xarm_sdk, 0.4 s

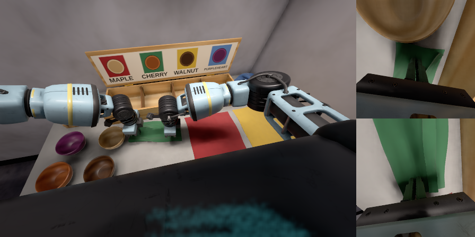R 429 -37 16, 5 -2 -100, 99 -16 6, 5. L 467 127 16, 5 -1 -100, 99 -16 5, 4. Base. Head -12 55. Camera 146 -14 552, 56 -11 -82, -20 -98 0
right.set_servo_cartesian([428.6, -37.2, 16.0, 176.7, 0.5, 80.9])
right.set_gripper_position(42)
left.set_servo_cartesian([466.9, 126.8, 15.8, 177.0, 0.0, 80.7])
left.set_gripper_position(34)
base.move(0.0, 0.0, 0.0)
head.move(-11.5, 55.4)

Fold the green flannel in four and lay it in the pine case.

right.set_servo_cartesian([428.6, -36.9, 12.6, 176.7, 0.5, 81.0])
right.set_gripper_position(19)
left.set_servo_cartesian([466.9, 126.8, 11.8, 177.0, 0.1, 80.7])
left.set_gripper_position(12)
base.move(0.1, -0.1, 0.0)
